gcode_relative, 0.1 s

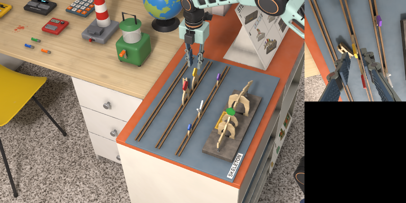R 626 -117 145, 0 0 -100, -100 1 0, 26. Base. Camera 106 1025 1277, 37 -58 -73, -88 -46 -9

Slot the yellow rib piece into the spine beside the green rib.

G91 G1 X0.2 Y0.0 Z-9.2
